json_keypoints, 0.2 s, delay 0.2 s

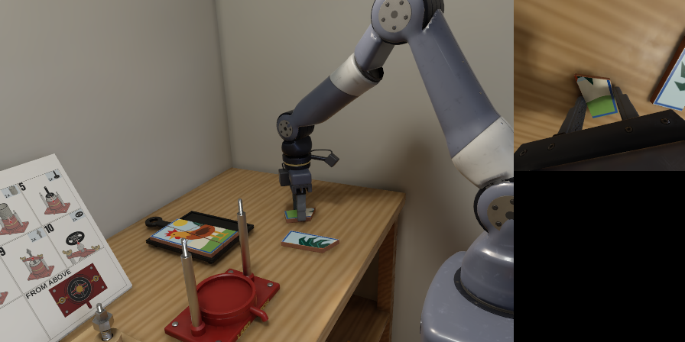R 514 -63 20, 0 0 -100, -64 77 0, 47. Base. Camera 56 717 476, 56 -75 -35, -82 -57 -8
{"arm": {"points": [514.0, -62.1, 140.2, 535.7, -88.5, 20.4, 492.8, -36.6, 20.1]}, "base": [0.0, 0.0, 0.000]}

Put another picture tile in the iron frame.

{"arm": {"points": [513.5, -61.7, 152.0, 533.2, -82.7, 32.1, 494.5, -40.9, 32.0]}, "base": [0.1, -0.1, 0.000]}
